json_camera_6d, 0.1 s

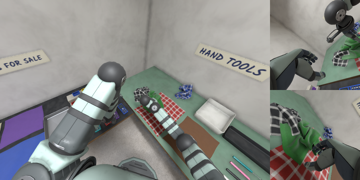R 128 127 743, 0 67 74, 75 -49 44, 45, tips 12 11 105, 17 68 105, 3 68 105, -11 68 102. L -107 74 635, 26 16 95, -38 92 -5, 43, tips 12 -11 105, 18 -67 105, 3 -67 105, -11 -68 102. Base. Head 14 48. Camera 1526, 0 -67 -74
{"right": {"position": [0.128, 0.127, 0.743], "rotation": [-0.657, -0.560, 0.506, 0.754, -0.491, 0.436], "gripper": 0.045, "thumb": [0.012, 0.011, 0.105], "index": [0.017, 0.068, 0.105], "middle": [0.003, 0.068, 0.105], "ring": [-0.011, 0.068, 0.102]}, "left": {"position": [-0.107, 0.074, 0.635], "rotation": [0.887, 0.349, -0.302, -0.381, 0.923, -0.052], "gripper": 0.043, "thumb": [0.012, -0.011, 0.105], "index": [0.018, -0.067, 0.105], "middle": [0.003, -0.067, 0.105], "ring": [-0.011, -0.068, 0.102]}, "base": [0.000, 0.000, 0.000], "head": [0.245, 0.837]}

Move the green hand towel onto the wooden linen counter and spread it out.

{"right": {"position": [0.126, 0.139, 0.762], "rotation": [-0.657, -0.560, 0.505, 0.754, -0.491, 0.436], "gripper": 0.047, "thumb": [0.012, 0.009, 0.105], "index": [0.017, 0.069, 0.105], "middle": [0.003, 0.069, 0.105], "ring": [-0.011, 0.070, 0.102]}, "left": {"position": [-0.107, 0.074, 0.635], "rotation": [0.887, 0.349, -0.302, -0.381, 0.923, -0.052], "gripper": 0.044, "thumb": [0.012, -0.011, 0.105], "index": [0.018, -0.067, 0.105], "middle": [0.004, -0.067, 0.105], "ring": [-0.011, -0.068, 0.102]}, "base": [0.000, 0.000, 0.000], "head": [0.245, 0.837]}
